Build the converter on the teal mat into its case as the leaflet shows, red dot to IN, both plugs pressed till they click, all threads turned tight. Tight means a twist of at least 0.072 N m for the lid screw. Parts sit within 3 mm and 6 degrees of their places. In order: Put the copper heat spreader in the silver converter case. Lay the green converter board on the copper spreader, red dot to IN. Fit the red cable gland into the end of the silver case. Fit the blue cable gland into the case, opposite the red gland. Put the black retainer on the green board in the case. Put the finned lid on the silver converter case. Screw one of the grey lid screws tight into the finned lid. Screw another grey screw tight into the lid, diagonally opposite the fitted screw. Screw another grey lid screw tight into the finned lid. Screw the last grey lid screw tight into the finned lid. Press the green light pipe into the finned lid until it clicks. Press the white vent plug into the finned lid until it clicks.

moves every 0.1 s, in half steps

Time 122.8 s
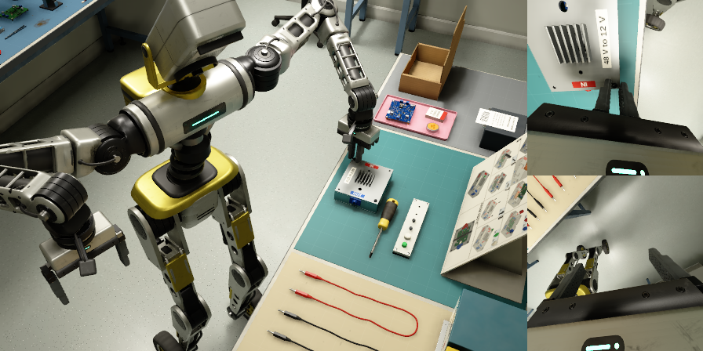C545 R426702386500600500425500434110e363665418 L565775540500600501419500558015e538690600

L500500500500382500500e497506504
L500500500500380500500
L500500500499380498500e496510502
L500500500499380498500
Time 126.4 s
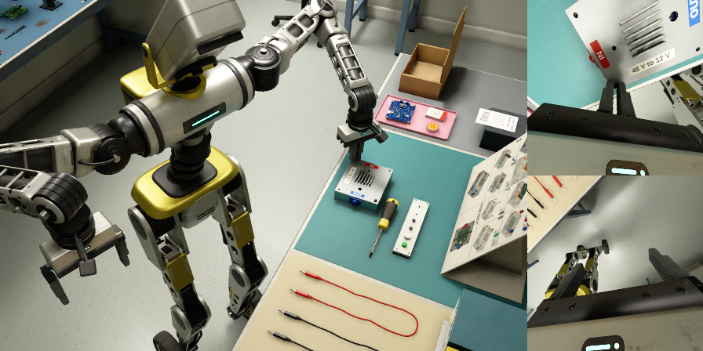C545 R425702386500600500425500434110e363665418 L565775540500600500409500458007e538691600

L499502503501620502500
L499502503500618500500
L499502503502618499500e502496499
L501502502502620499500
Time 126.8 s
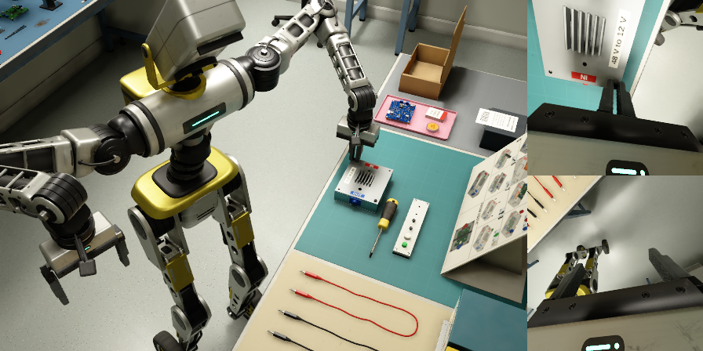C545 R425702386500600500425500434110e363665418 L565775540501600500410500544007e538690600

L501502502503620501500
L501502502501618502500e504494498
L501502502501618502500
L501502502500620500500
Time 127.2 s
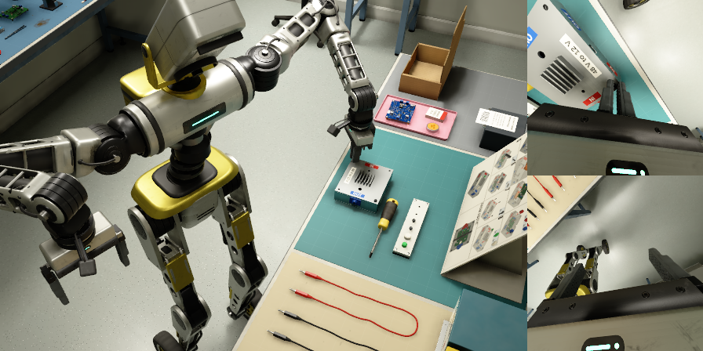C545 R425702386500600500425500434110e363665418 L564775540500600500488500599007e539689599

L501502502500620500500e502494499
L501502502500620500500
L503502501500620500500e502496499
L502502499500610500500
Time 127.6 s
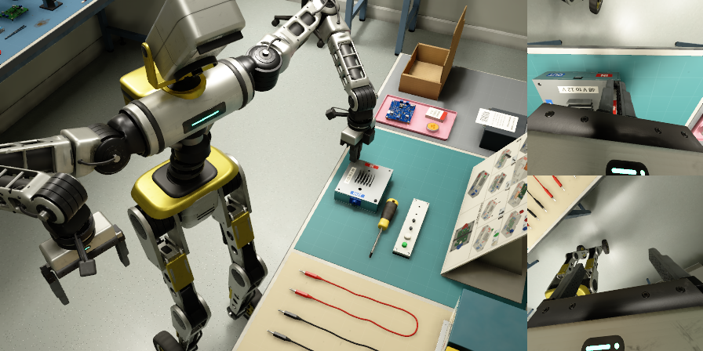C545 R425702386500600500425500434110e363665418 L565775540500600500562500579007e539687599

L502502499500570500500
hold
L500502500500504500500
hold
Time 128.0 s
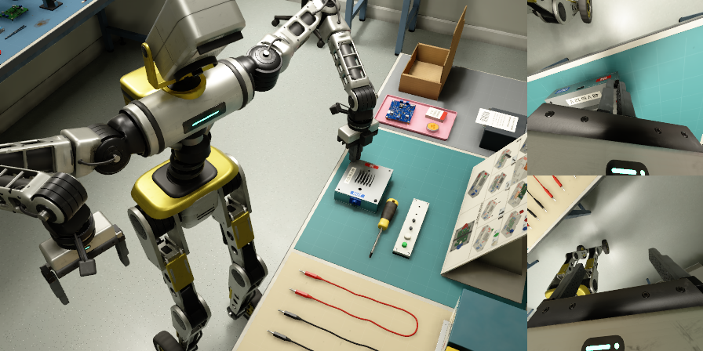C545 R425702386500600500425500434110e363665418 L565775540500600500583500556007e540687599

L500502500500500500510
L500502500500498500507
L502500499500488500500
L502498499500448500500e498510501
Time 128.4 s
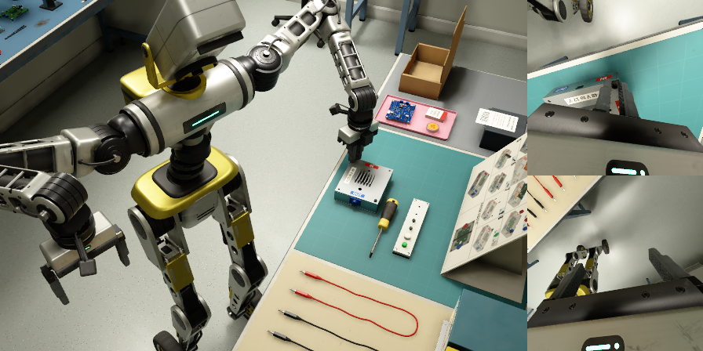C545 R426702386500600500425500434110e363665418 L565775540500600501581500558014e540687598

L500500500499406498500
L500500500499384498500
L500500500500380500500e500504500
L500500500500380500500
